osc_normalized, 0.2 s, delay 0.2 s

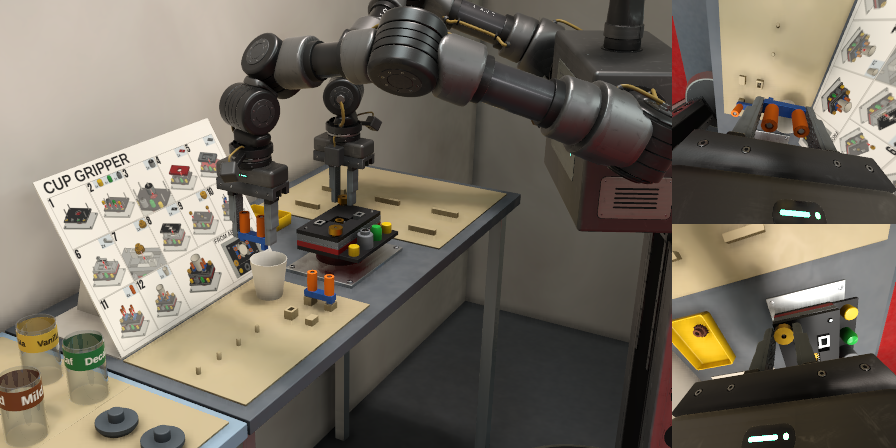R 530 -95 97, 0 0 -100, -88 48 0, 25. L 662 219 150, 0 0 -100, 88 -47 0, 55. Base. Camera 455 1579 728, 5 -92 -38, -100 -5 0

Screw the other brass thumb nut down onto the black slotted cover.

[0.002, 0.000, -0.001, -0.002, 0.000, -0.656, 0.73, 0.000, 0.000, 0.000, 0.000, 0.000, 0.000, 0.12, 0.000, 0.000, 0.000]
